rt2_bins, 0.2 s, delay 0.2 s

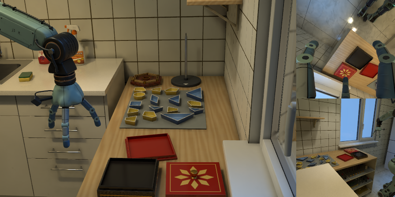R 434 -161 369, 0 0 -100, 0 100 0, 142, tips 0 -82 147, 71 41 147, -71 41 147. Base. Camera 683 -1159 876, -2 92 -38, 100 0 -4

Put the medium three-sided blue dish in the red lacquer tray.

0 128 128 128 128 128 128 0 128 128 128 128 128 128 128 128 128 128 139 124
